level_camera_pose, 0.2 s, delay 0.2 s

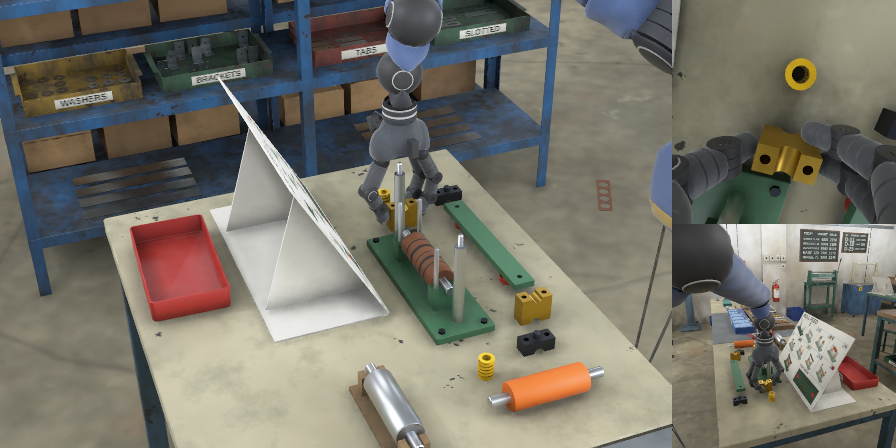R 82 997 1618, 0 100 0, 85 0 52, 44, tips 0 -35 176, 15 24 176, -15 39 178. Base. Camera 1034, -2 54 84, 100 3 0
R521749655500600500585500552044t500500500i500500500m500500500 B500500500

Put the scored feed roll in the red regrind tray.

R521749655499600500585501552062t500491500i500516502m500504500
